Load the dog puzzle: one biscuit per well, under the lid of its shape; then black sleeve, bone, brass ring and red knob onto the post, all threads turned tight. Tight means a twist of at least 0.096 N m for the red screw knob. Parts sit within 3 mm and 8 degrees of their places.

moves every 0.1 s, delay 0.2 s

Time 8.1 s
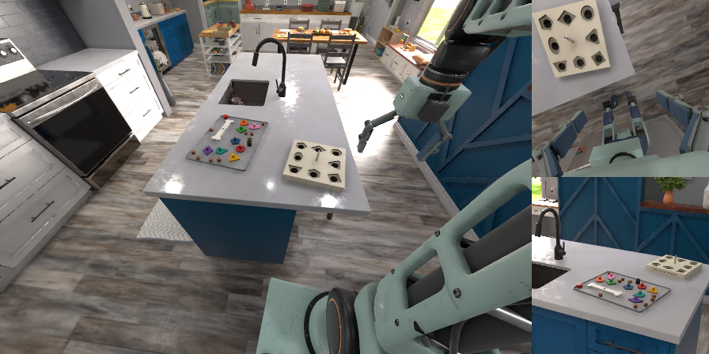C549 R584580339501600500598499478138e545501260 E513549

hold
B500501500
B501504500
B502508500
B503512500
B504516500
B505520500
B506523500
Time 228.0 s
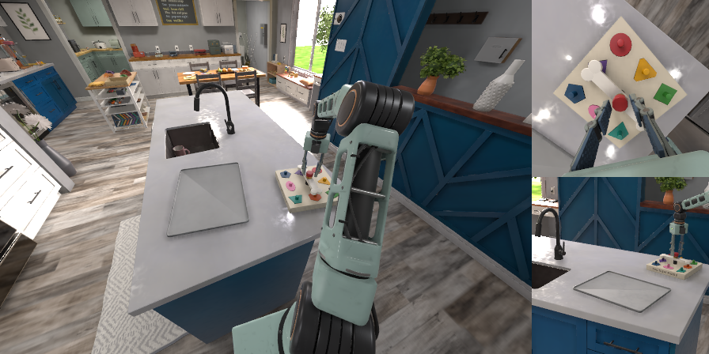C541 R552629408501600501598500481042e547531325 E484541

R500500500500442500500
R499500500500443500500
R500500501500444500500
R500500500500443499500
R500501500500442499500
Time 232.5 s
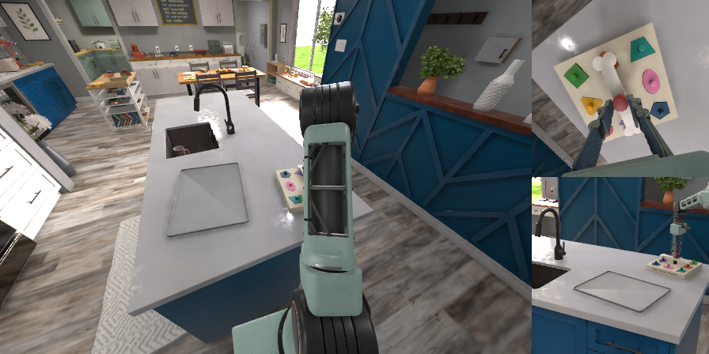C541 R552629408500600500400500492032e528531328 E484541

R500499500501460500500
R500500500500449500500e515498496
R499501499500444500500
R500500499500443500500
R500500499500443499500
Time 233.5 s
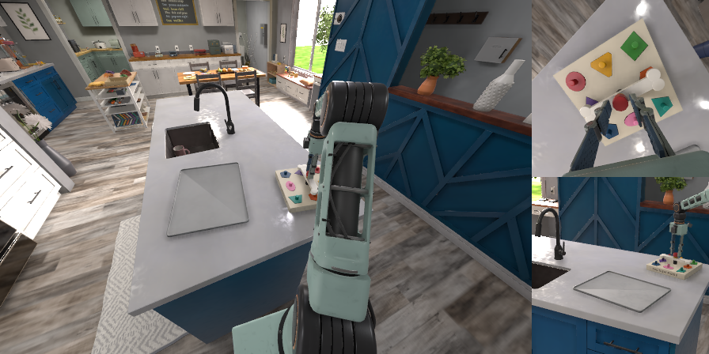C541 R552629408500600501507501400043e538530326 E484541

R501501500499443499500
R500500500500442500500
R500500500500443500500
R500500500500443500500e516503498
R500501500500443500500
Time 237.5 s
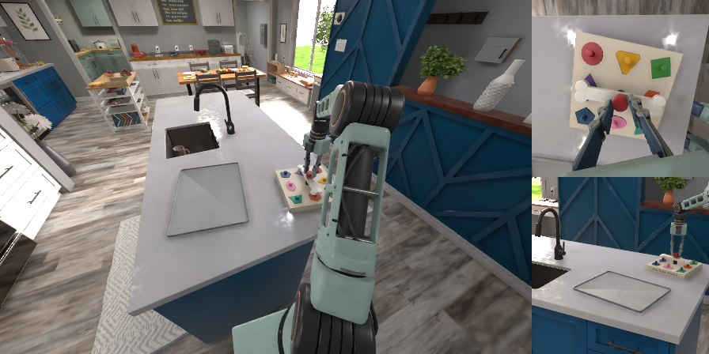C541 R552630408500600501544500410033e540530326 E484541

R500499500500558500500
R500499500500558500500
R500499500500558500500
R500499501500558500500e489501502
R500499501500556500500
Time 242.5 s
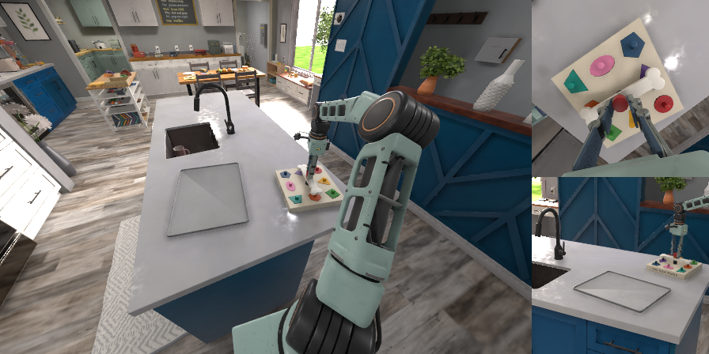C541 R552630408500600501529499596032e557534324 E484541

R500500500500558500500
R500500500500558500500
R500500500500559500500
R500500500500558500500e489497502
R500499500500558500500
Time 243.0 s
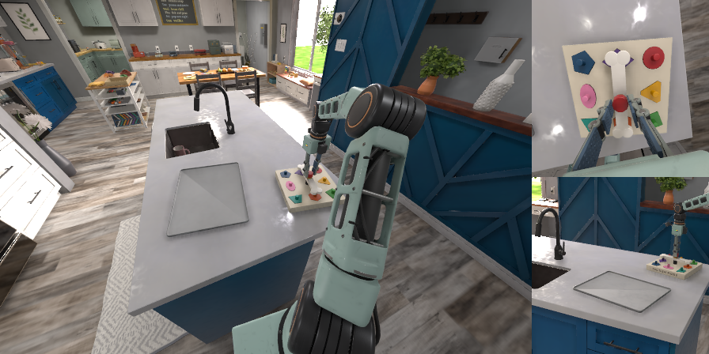C541 R552630408500600501596500529032e551532324 E484541

R500499500500557501500
R500499500500558501500
R500499500500557500500
R500499500500558500500
R500499500500558500500
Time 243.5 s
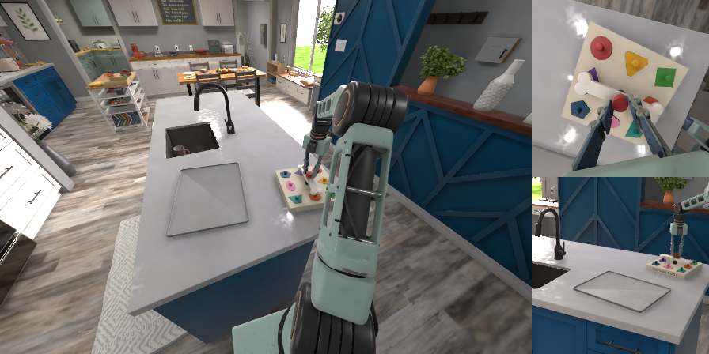C541 R552630408500600501562500422032e542530326 E484541

R500499500500558500500e489499502
R499499500500558500500
R500499500500558500500
R500499501500558500500
R500499501500559500500
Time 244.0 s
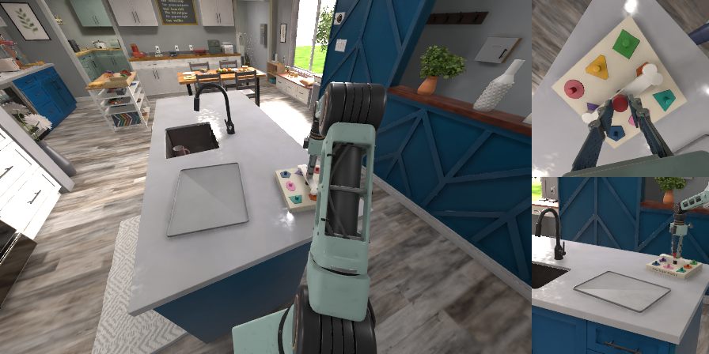C541 R552630408500600501460501408032e535530327 E484541

R500499501500557500500
R500499501500546500500
R500499501500533500500
R500499501501518500500
R500499501501506500500
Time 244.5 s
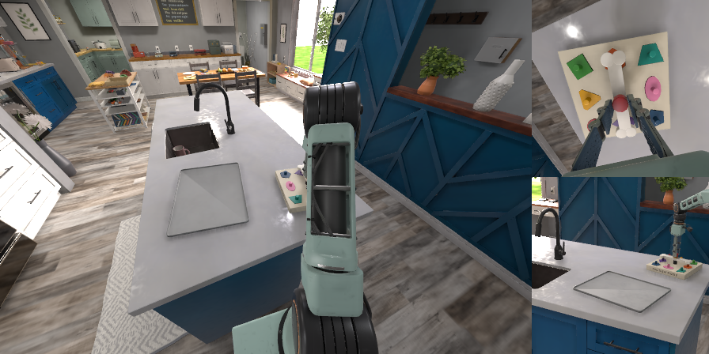C541 R552630408500600500403500476032e529531328 E484541

hold
hold
R500499501500480500510
R500499501500460500500e512498497
R500499501500449500500
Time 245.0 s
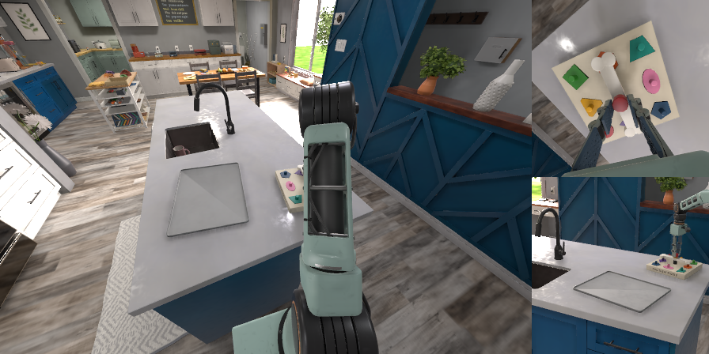C541 R552630408500600501400500492032e528531328 E484541

R500500500500444500500
R500500500501442500500
R500500499500442500500
R500500499500442500500
R500501500500443500500e516500497
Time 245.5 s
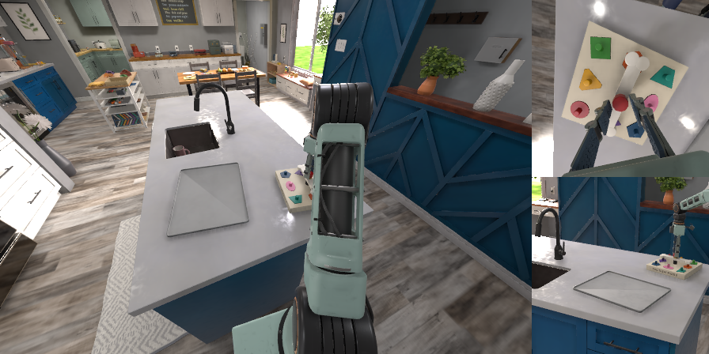C541 R552630408500600501455501411043e535530327 E484541

R500500499500442500500
R501500499500442500500
R500500500500442500500
R500501500500442500500
R500501500500442500500
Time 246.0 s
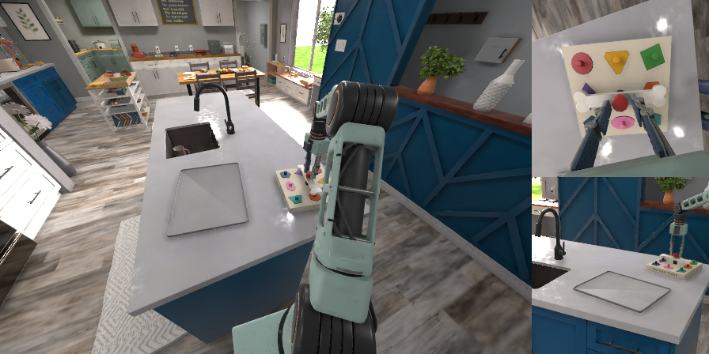C541 R552630408500600501548500412043e542530326 E484541

R501500500500443500500e516504498
R501500500500444499500
R501500500500443500500
R499500500500443500500
R500500501500442500500
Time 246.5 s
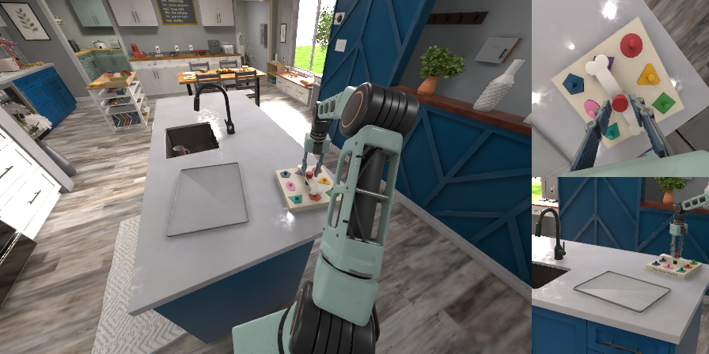C541 R552630408501600501599499512043e550532325 E484541

R500500500500443500500e516506499
R500500500500443500500
R500500500500443500500
R499500501500442500500
R499500501500443500500
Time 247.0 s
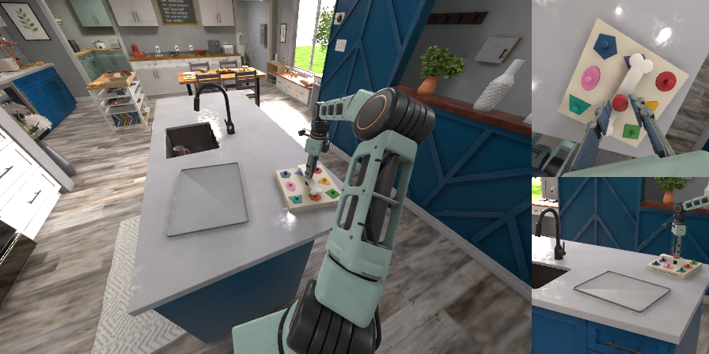C541 R552630408500600501546499589042e557534324 E484541

R500501500500443500500
R500500500500444500500e515509499
R499500499500444500500
R500500500500454500500
R500501500500467500500
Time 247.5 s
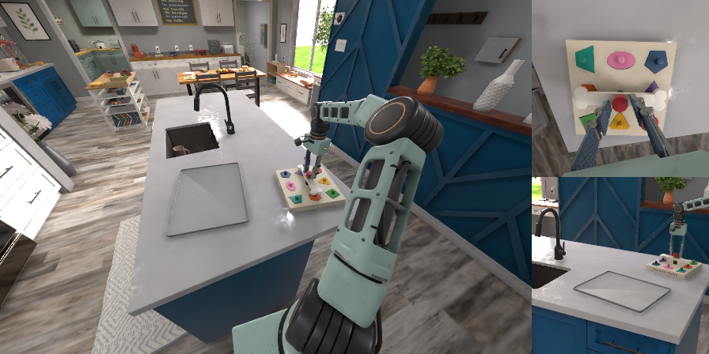C541 R552630409500600500435500576043e565539324 E484541

R500500501500480500500
R499500500500494500489
R500500500500515500500
R500500500500535500500
R500500500500548500500
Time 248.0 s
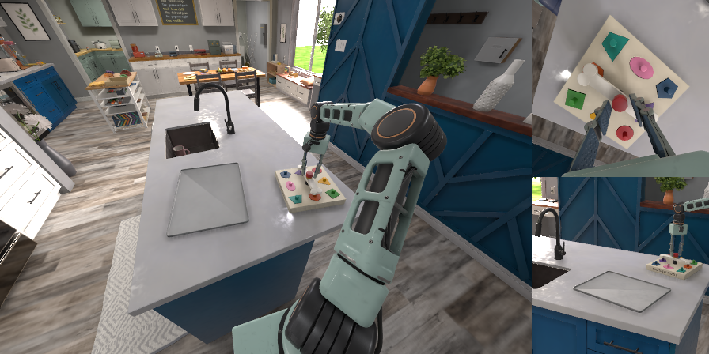C541 R552630409500600500410500544040e566540324 E484541

R500500500501553500497e491493499
R500500500500556500500
R500500500500555500500
R500500500500555500496
R500500500500555500509
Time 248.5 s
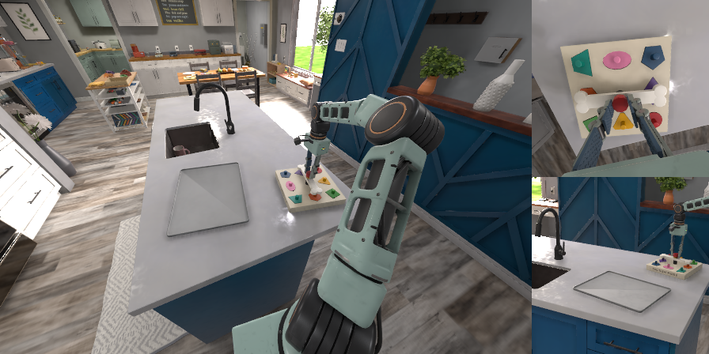C541 R552630408500600500472500596032e562537324 E484541

R500500500500556500500
R500500500500555500500
R500500500500555500500e489495501
R500500500500555500500
R500500500500556500500
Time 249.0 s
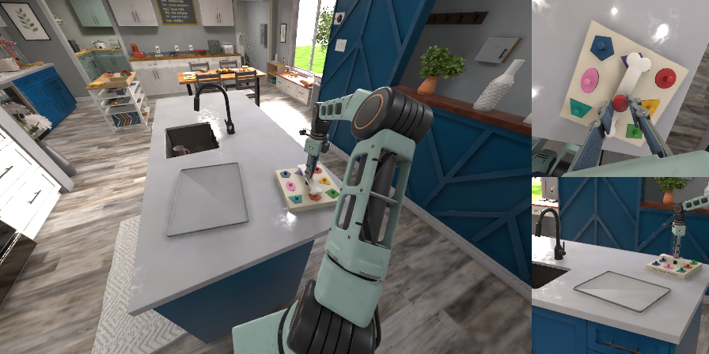C541 R552630408500600501569500572032e554533324 E484541

R500500500500556500500
R500500500500556500500
R500500500500555500500
R500500500500556500500
R500500500500556500500e490499502
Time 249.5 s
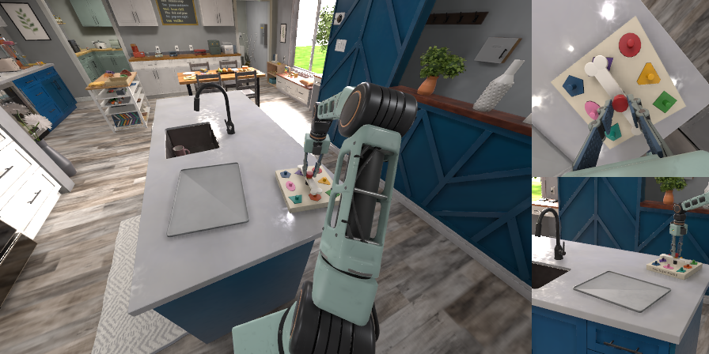C541 R552630408500600501597500477032e547531325 E484541

R500500500500556500500
R500500500500556501500
R500500500500556501500
R499500500500556500500
R499500500500556500500
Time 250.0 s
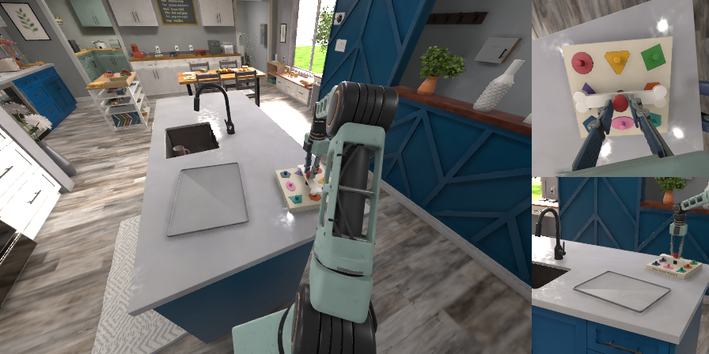C541 R552630408500600501529501404033e541530326 E484541

R500500500500556500500
R501500500500556500500
R501500500500555500500e490501502
R500500500500545500500
R500500500500533500505
